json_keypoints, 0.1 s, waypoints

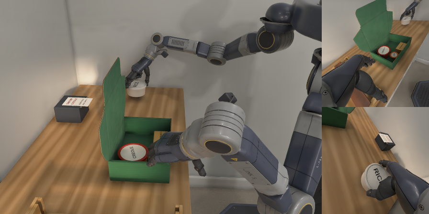R 612 -435 75, 0 0 -100, 82 58 0, 96, tips 17 17 126, 24 130 110, 3 129 119, -9 33 68, -19 34 61. L 430 281 192, -17 -30 -94, -87 49 0, 96, tips 15 12 123, 21 -106 124, 4 -106 125, -13 -107 122, -28 -104 102. Base. Camera 458 761 608, 4 -87 -48, -100 -5 2
{"right": {"points": [612.7, -434.6, 195.0, 564.9, -468.2, 75.2, 659.5, -401.0, 74.8], "thumb": [17.5, 16.8, 126.5], "index": [23.8, 130.3, 110.3], "middle": [2.6, 129.2, 119.2], "ring": [-9.0, 32.9, 67.6], "little": [-19.3, 33.9, 61.5]}, "left": {"points": [450.4, 317.4, 304.1, 379.6, 309.9, 191.5, 480.6, 252.8, 191.5], "thumb": [15.1, 12.0, 123.1], "index": [21.1, -105.7, 124.2], "middle": [4.0, -106.2, 125.3], "ring": [-12.5, -106.9, 121.5], "little": [-28.1, -104.4, 102.2]}, "base": [0.0, 0.0, 0.000]}

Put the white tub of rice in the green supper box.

{"right": {"points": [600.9, -412.0, 246.2, 558.6, -441.8, 126.3, 642.7, -382.0, 126.2], "thumb": [16.8, 33.0, 124.4], "middle": [4.0, 116.0, 124.8], "ring": [-9.4, 34.1, 66.2], "little": [-18.9, 34.7, 60.8]}, "left": {"points": [450.3, 318.0, 304.1, 379.6, 310.6, 191.4, 480.8, 253.9, 191.2]}, "base": [-0.2, 0.1, 0.000]}
